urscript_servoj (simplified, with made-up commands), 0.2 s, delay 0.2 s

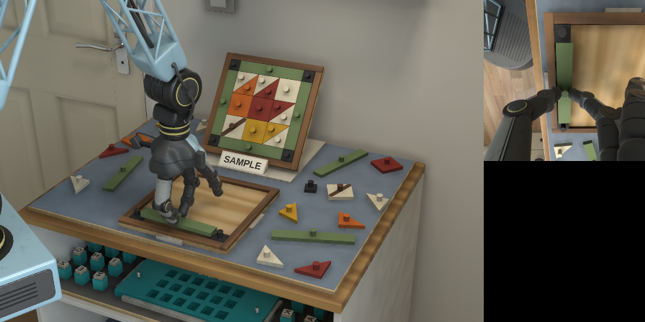R joints 5 19 12 136 -4 25 -16, 491 56 65, -1 4 -100, 90 43 1, 10, tips 0 -17 176, 30 112 168, 0 16 178, -30 108 169. Torso joints 483. Base. Camera -130 -1101 864, 49 73 -47, 82 -57 -2
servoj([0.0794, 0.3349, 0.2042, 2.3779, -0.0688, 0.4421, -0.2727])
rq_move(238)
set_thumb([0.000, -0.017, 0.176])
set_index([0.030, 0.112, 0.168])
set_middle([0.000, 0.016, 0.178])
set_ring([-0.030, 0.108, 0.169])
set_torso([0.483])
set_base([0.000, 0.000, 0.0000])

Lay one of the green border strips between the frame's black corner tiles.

servoj([0.0998, 0.3605, 0.2102, 2.3742, -0.0569, 0.4282, -0.3004])
rq_move(255)
set_thumb([0.000, -0.014, 0.175])
set_index([0.030, 0.116, 0.165])
set_middle([0.000, 0.010, 0.176])
set_ring([-0.030, 0.107, 0.170])
set_base([0.000, 0.000, 0.0001])
